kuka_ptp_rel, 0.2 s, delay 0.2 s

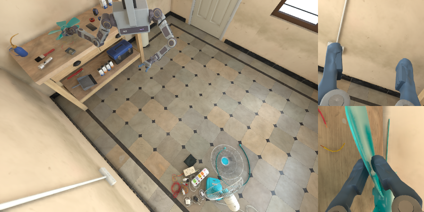R joints -3 34 -50 78 11 43 -107, -192 -763 993, -28 -89 -36, -10 -35 93, 2. L joints 48 33 62 98 -64 3 54, 388 20 944, 71 -69 15, -70 -71 9, 72. Torso joints 533. Base. Camera 1229 28 1884, -41 7 -91, 18 98 0

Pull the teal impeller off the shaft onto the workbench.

R: PTP_REL {A1 -1.84, A2 -0.33, A3 2.30, A4 -6.23, A5 1.20, A6 -5.66, A7 -0.55}
R: GRIP(0.1)
L: PTP_REL {A1 -0.01, A2 -0.06, A3 0.02, A4 -0.06, A5 0.01, A6 0.01, A7 0.02}
